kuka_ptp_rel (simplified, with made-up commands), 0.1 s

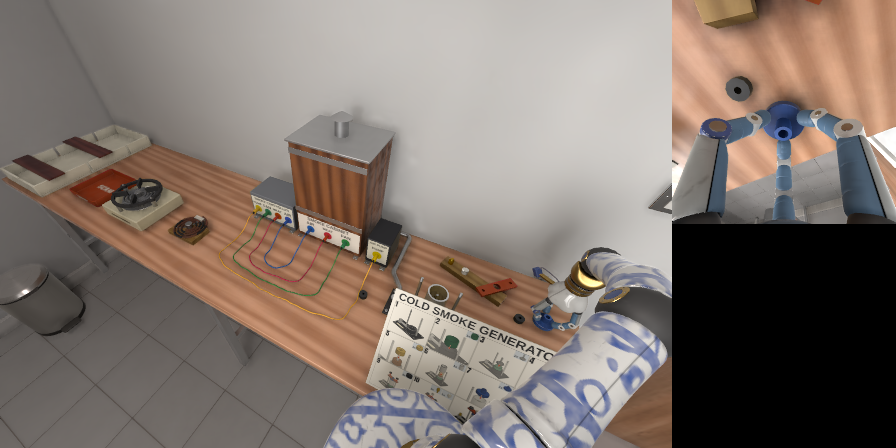R joints 57 69 23 58 -25 58 52, 483 -440 835, 0 1 -100, 7 -100 -1, 36, tips 0 -26 147, 22 13 147, -23 13 147. Torso joints 580. Base. Camera 23 156 1610, 73 4 -69, 6 -100 0

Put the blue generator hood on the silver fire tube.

GRIP(30.1)
SET_thumb({thumb_x 0.0, thumb_y 2.5, thumb_z 0.0})
SET_index({index_x -2.8, index_y -1.5, index_z -0.5})
SET_middle({middle_x 2.6, middle_y -1.6, middle_z 0.0})
